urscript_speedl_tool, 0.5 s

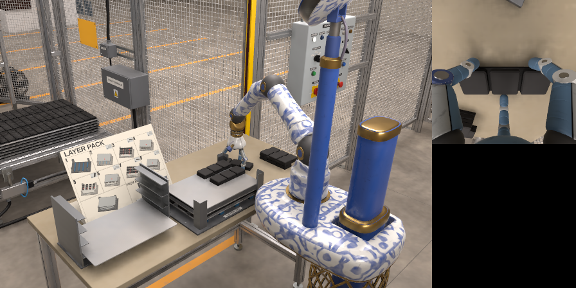R 109 973 1851, 0 100 0, -59 0 81, 91, tips 0 -54 147, 47 27 147, -46 27 146. Base. Camera 1773, 1 43 90, 100 -1 0

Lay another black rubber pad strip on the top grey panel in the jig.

speedl(in_tool([0.000, 0.001, 0.003, 0.00, 0.00, 0.00]), a=5)
rq_move(122)
set_thumb([0.000, 0.021, 0.000])
set_index([-0.018, -0.010, 0.000])
set_middle([0.019, -0.010, 0.000])
set_base([0.000, 0.000, 0.000])
